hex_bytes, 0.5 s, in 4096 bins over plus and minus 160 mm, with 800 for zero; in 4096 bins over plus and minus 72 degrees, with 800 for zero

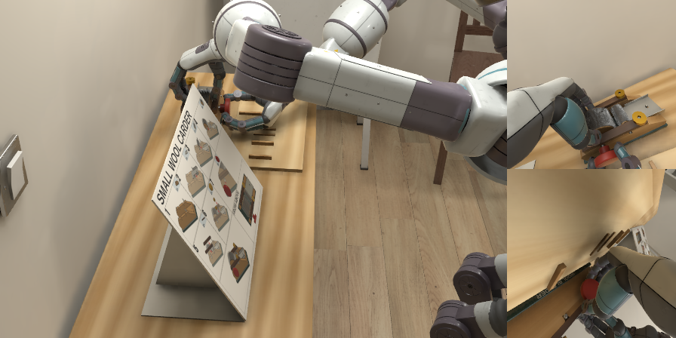R -61 856 1577, -100 0 7, -6 42 -91, 44, tips 21 25 153, 34 89 154, 9 90 154. L -134 812 1580, -1 99 14, 100 2 -5, 49, tips 22 -26 153, 30 -95 155, 6 -95 155. Base. Camera 923, 0 55 83, 100 0 0

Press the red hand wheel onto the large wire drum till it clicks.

8077F977A800800800BFF8008008008008008008008008008007E0804800800800B8780C7B97EE8018287FA7FF819800800800800
